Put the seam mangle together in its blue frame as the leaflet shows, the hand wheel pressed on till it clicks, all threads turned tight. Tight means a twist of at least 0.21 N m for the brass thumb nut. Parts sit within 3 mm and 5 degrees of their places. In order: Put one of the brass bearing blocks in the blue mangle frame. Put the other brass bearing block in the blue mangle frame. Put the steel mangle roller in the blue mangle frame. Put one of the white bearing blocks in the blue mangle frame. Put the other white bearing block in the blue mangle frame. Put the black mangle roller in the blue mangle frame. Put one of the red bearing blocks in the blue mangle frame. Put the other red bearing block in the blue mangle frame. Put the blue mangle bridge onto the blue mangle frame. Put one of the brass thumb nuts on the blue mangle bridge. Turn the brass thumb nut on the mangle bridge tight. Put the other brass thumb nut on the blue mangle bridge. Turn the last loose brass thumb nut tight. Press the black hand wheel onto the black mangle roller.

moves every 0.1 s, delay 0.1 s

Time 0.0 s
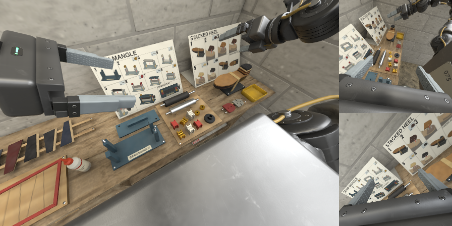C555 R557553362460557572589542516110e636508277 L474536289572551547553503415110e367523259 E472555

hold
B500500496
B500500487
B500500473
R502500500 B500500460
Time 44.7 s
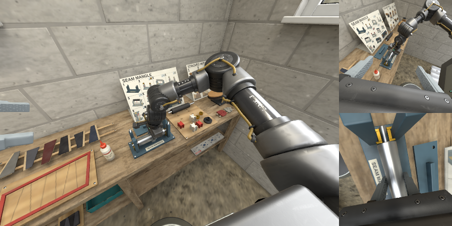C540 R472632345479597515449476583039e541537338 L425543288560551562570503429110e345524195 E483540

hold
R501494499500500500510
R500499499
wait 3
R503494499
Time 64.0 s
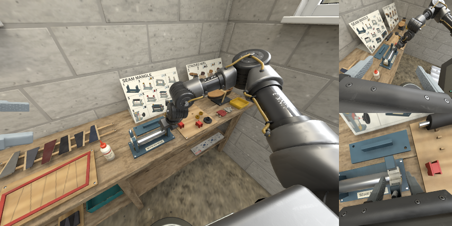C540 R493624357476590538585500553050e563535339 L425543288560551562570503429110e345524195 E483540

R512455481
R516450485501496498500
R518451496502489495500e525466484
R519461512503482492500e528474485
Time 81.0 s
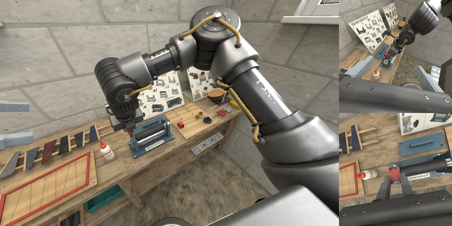C540 R452598331479592534585500553024e521512323 L425543288560551562570503429110e345524195 E483540

hold
R501501501
R501501501
hold
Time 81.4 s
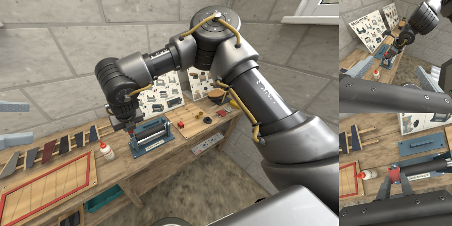C540 R452598331480592534585500553024e521512323 L425543288560551562570503429110e345524195 E483540

hold
hold
R500509500
R500518500500500501500
R500522500
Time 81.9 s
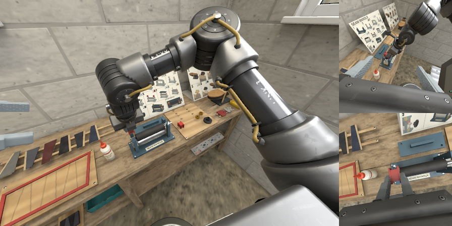C540 R453600332480592534585500553024e521515324 L425543288560551562570503429110e345524196 E483540

R500517500
R501513500
R501511500
R500515500
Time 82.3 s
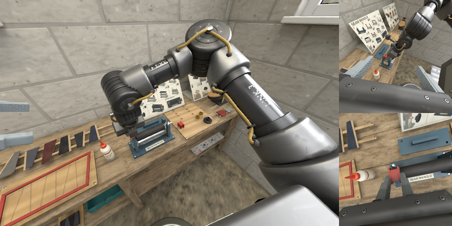C540 R453606331479592534585500553024e520518325 L425543288560551562570503429110e345524195 E483540

R500519500
R500517500
R500512500
R500506500
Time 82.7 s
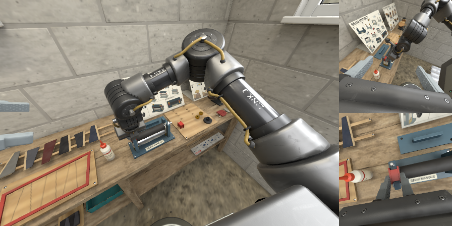C540 R453613331479592534585500553024e518523327 L425543288560551562570503429110e345524195 E483540

hold
hold
hold
R501501500500500500516
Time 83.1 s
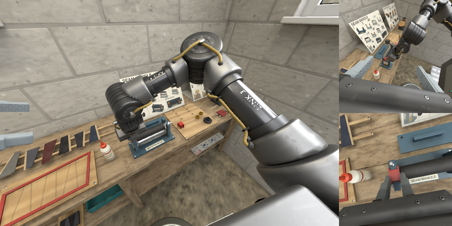C540 R452614332479592534585500553024e518523327 L425543288560551562570503429110e345524196 E483540

hold
hold
hold
R500497499
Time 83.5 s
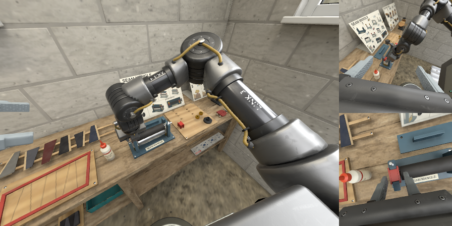C540 R453614332479592534585500553040e518524327 L425543288560551562570503429110e345524195 E483540

R503487495
R508476493
R520470499e522474498
R533472509
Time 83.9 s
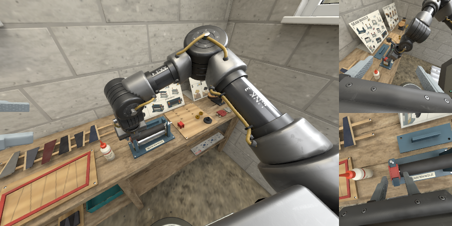C540 R456607330479592534585500553040e522518326 L425543288560551562570503429110e346524195 E483540

R545482523
R550492532
R553499537
R552500537500499500500
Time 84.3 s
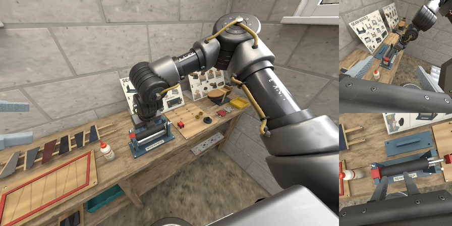C540 R474602340479592534585500553040e542515331 L425543288560551562570503429110e345524195 E483540

R551499536e560504508
R551499536
R552498536
R552500537
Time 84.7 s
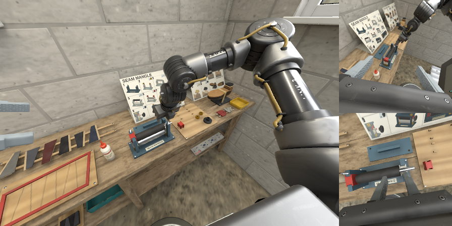C540 R491602353478592534584500554040e560517334 L425543288560551562570503429110e345524196 E483540

R551505536
R549513535e546517497
R540528529e535523500
R531540522e524528503
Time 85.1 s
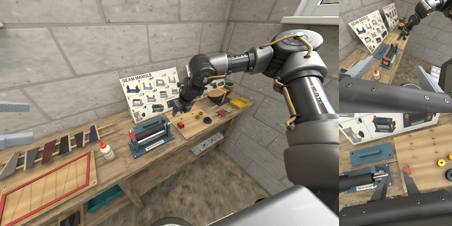C540 R510605366478592534584501554040e581522333 L425543288560551562570503429110e345524195 E483540

R518542513
R509534506
R502519501501499500500
hold
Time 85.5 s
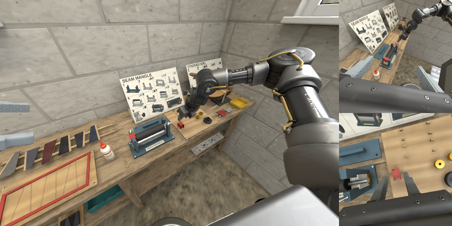C540 R517621371478592534584500554040e587534334 L425543288560551562570503429110e345524195 E483540

hold
hold
hold
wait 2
R499499500
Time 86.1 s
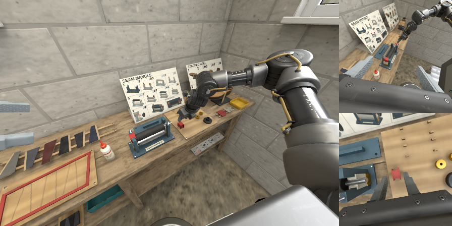C540 R517621371478591534584500554040e587534335 L425543288560551562570503429110e345524195 E483540

hold
R499499500
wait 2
R500509499
R500519499
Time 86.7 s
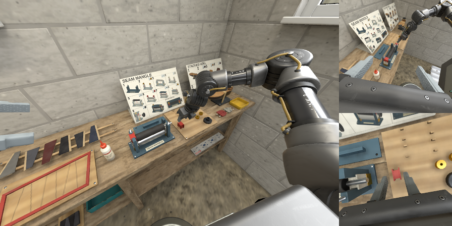C540 R517620371478591534584500554040e587534335 L425543288560551562570503429110e345524195 E483540

R500527500
R500528501
R500523500
R500517499500500500500
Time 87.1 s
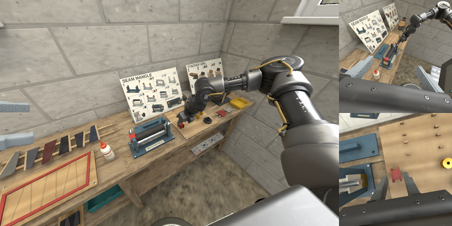C540 R516629371478591534584500554040e586539336 L425543288560551562570503429110e345524195 E483540

R500509499
hold
hold
hold
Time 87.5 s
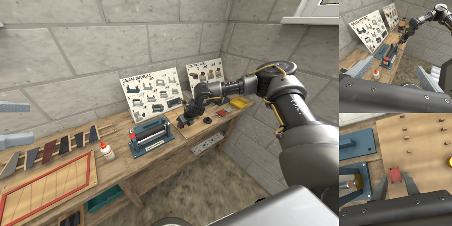C540 R516634371478591534584500554040e586542337 L425543288560551562570503429110e345524195 E483540

R500499500500500500460
hold
hold
hold
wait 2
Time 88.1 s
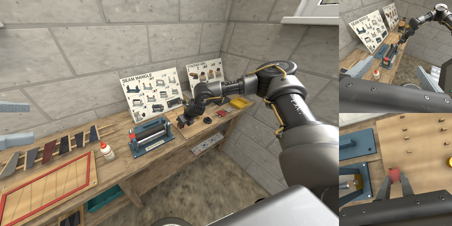C540 R516633371478592534584500554024e586542337 L425543288560551562570503429110e345524195 E483540

R500496500
R500488500
R498475502e498482497
R495462505e497473495
R488453503e491468495
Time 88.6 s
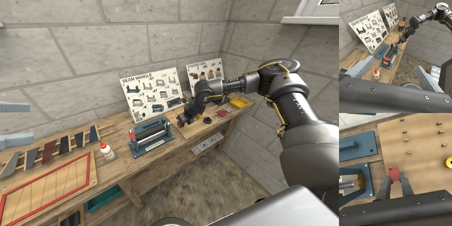C540 R516627371478591534584500554024e585536336 L425543288560551562570503429110e345524195 E483540

R479451494e483468496
R471453484500501500500e476467496
R466458476e471468496
R465461472500501500500e468467494
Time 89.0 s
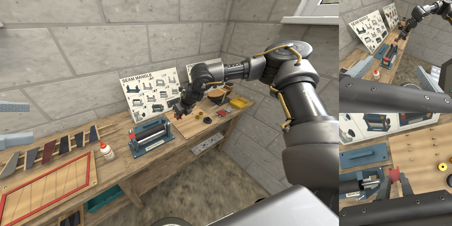C540 R507609368478591534584500554024e578524334 L425543288560551562570503429110e345524195 E483540

R464463470e466469493
R470473474499501500500
R478491482
R488505490
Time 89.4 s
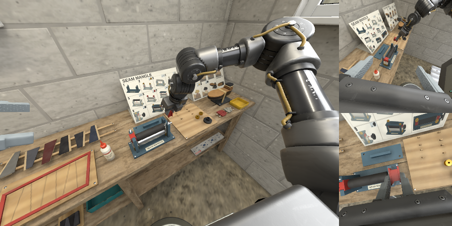C540 R496597359479591534585500553024e569515332 L425543288560551562570503429110e345524196 E483540

R495507497500500500500
hold
hold
R500499499
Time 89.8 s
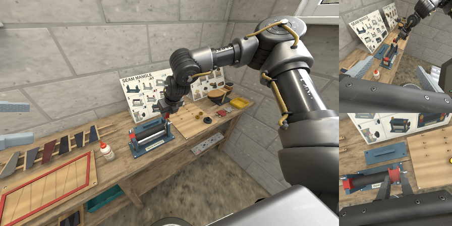C540 R493599356479592534585500552024e565516332 L425543288560551562570503429110e345524195 E483540

hold
hold
R500510500
R500519500
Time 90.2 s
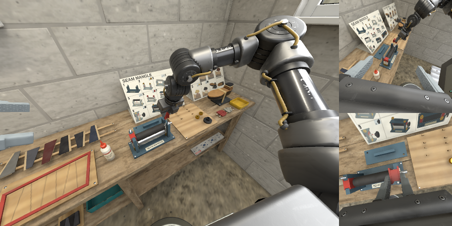C540 R493598356479592534585500552024e565516333 L425543288560551562570503429110e345524195 E483540

R500522500501500500500
R500516501
R501512500
R501512500
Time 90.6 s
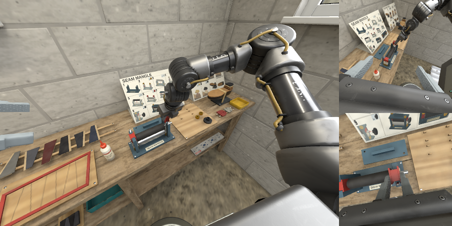C540 R493606356479591535585500553024e564521335 L425543288560551562570503429110e345524195 E483540

R501516500
R500519500
R500517500
R500512500
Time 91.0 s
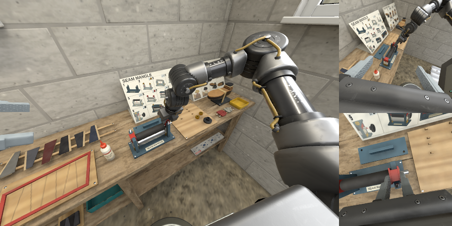C540 R493611357479591535585500552024e563524336 L425543288560551562570503429110e345524195 E483540

hold
hold
hold
hold
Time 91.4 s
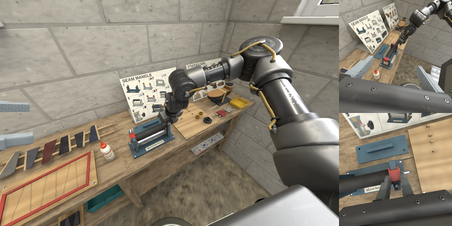C540 R493614356479591535585500552024e563526337 L425543288560551562570503429110e345524195 E483540

R500500500500500500511
hold
hold
hold
R501494497
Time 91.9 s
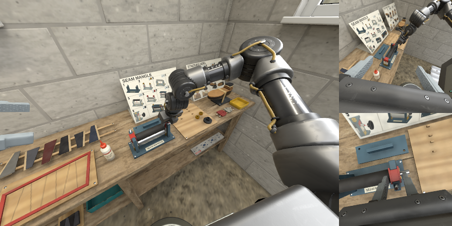C540 R493614356479591535585500552035e563526337 L425543288560551562570503429110e345524195 E483540

R504483493
R503473492500495500500
R499471494500488500500e513480491
R493479501500480500500
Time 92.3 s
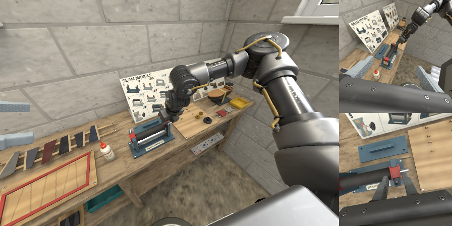C540 R494607354477591534583500556035e566521335 L425543288560551562570503429110e345524195 E483540

R485493510500473500500
R480504516500469500500
R477509518500468501500
R477509518500467501500
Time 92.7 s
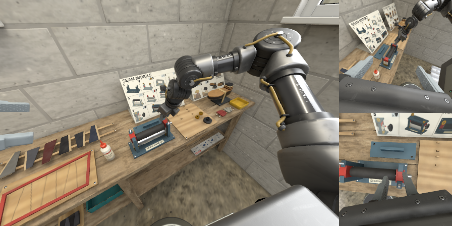C540 R489604357469591526563499578035e569522335 L425543288560551562570503429110e345524196 E483540

R477509518500466501500
R477509518500465501500
R477510518500465501500
R477510518500465501500e465507503
